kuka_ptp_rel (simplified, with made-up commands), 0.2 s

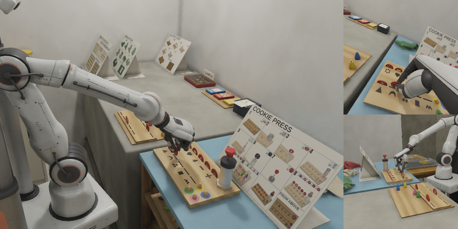R joints 22 -25 141 16 28 -20, 477 -88 894, 14 18 -97, 92 -39 6, 0, tips 21 56 176, 23 76 178, 9 64 89, -14 61 80, -31 59 72. Torso joints 356. Base. Camera -196 -792 1520, 60 67 -44, 76 -65 6

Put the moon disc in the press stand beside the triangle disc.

PTP_REL {A1 0.04, A2 0.15, A3 0.13, A4 0.43, A5 -0.29, A6 -0.33}
